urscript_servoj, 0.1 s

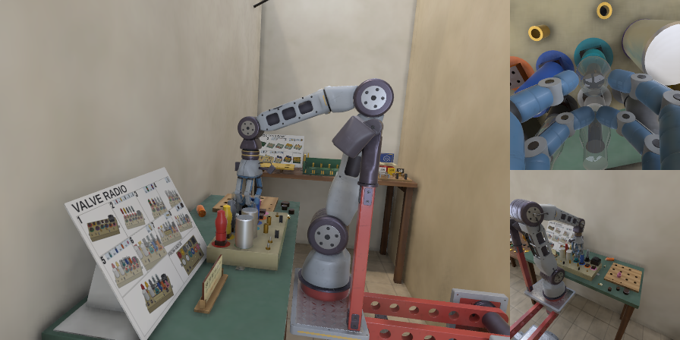R joints 7 -18 130 1 68 -82, 590 -31 121, 0 1 -100, 27 96 1, 25, tips 19 -21 144, 18 19 145, -18 8 143, -18 -8 143. Torso joints 217. Base. Camera 407 1028 426, 15 -97 -18, -99 -16 4
servoj([0.1229, -0.3125, 2.2659, 0.0116, 1.1865, -1.4294])
rq_move(205)
set_thumb([0.019, -0.021, 0.144])
set_index([0.018, 0.019, 0.145])
set_middle([-0.018, 0.008, 0.143])
set_ring([-0.018, -0.008, 0.143])
set_torso([0.217])
set_base([0.000, 0.000, 0.0000])

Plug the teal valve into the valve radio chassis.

servoj([0.1317, -0.3247, 2.1913, 0.0112, 1.2721, -1.4372])
rq_move(196)
set_thumb([0.019, -0.025, 0.146])
set_index([0.018, 0.023, 0.146])
set_middle([-0.018, 0.018, 0.145])
set_ring([-0.018, -0.018, 0.145])
